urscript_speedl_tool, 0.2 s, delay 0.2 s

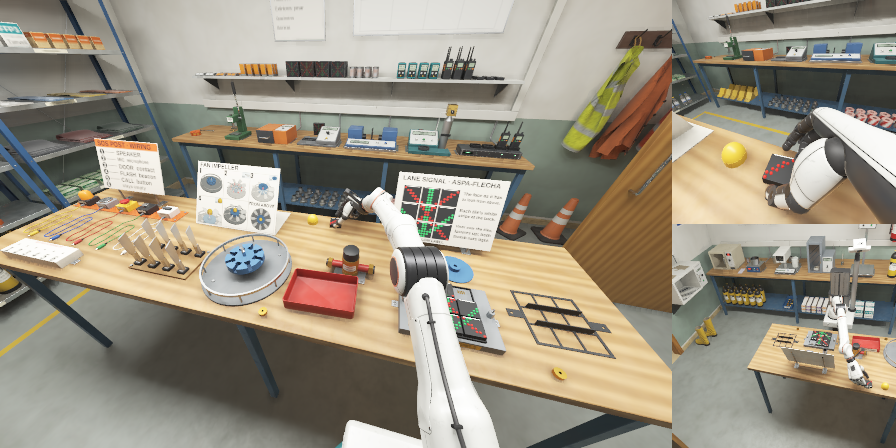R 7 618 884, -60 80 9, 12 -2 99, 46, tips 21 20 177, 21 113 178, 8 62 105, -14 57 94, -30 55 85. Base. Camera 655, 0 59 81, 100 0 0

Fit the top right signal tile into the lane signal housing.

speedl(in_tool([-0.008, -0.001, 0.009, 0.00, 0.00, 0.00]), a=5)
rq_move(224)
set_thumb([0.000, -0.010, -0.005])
set_index([0.001, 0.006, -0.005])
set_middle([0.000, 0.000, 0.000])
set_ring([0.000, 0.000, 0.000])
set_little([-0.002, 0.000, -0.006])
set_base([0.000, 0.000, 0.00])
